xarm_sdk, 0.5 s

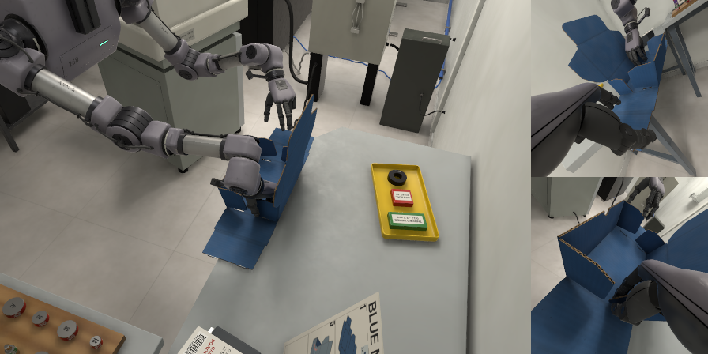R 663 -101 822, 11 -13 -99, -1 99 -14, 13, tips 16 41 123, 21 53 125, 5 84 126, -14 81 122, -32 66 111. L 565 271 849, 20 -20 -96, -67 69 -29, 80, tips 52 -11 120, 26 -105 124, 5 -107 125, -11 -38 58, -27 -36 55. Base. Camera 982 -754 1695, -29 64 -71, 91 42 1
right.set_servo_cartesian([663.1, -101.1, 822.3, -172.2, 5.9, -178.6])
right.set_gripper_position(114)
right.move_thumb(16.3, 40.8, 122.7)
right.move_index(20.9, 53.1, 125.2)
right.move_middle(5.0, 84.2, 126.0)
right.move_ring(-13.8, 80.8, 122.3)
right.move_little(-31.9, 65.6, 111.0)
left.set_servo_cartesian([565.0, 270.7, 849.0, -163.4, 0.2, -135.9])
left.set_gripper_position(708)
left.move_thumb(52.4, -11.1, 119.7)
left.move_index(25.9, -105.4, 124.4)
left.move_middle(5.0, -106.8, 125.0)
left.move_ring(-11.2, -37.7, 58.4)
left.move_little(-26.9, -36.4, 54.7)
base.move(0.0, 0.0, 0.0)

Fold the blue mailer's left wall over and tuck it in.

right.set_servo_cartesian([657.3, -100.7, 811.2, -171.2, 5.0, -178.2])
right.set_gripper_position(3)
right.move_thumb(19.8, 62.6, 112.3)
right.move_index(19.9, 35.4, 117.0)
right.move_middle(5.0, 94.5, 128.6)
right.move_ring(-13.3, 80.9, 122.2)
right.move_little(-32.3, 66.0, 110.8)
left.set_servo_cartesian([563.1, 271.6, 848.5, -163.5, 0.2, -135.9])
left.set_gripper_position(680)
left.move_thumb(74.3, -14.6, 109.4)
left.move_index(25.8, -105.8, 124.0)
left.move_middle(5.0, -106.7, 125.0)
left.move_ring(-11.2, -37.6, 59.1)
left.move_little(-26.8, -36.4, 54.6)
base.move(-0.1, -0.1, 0.0)
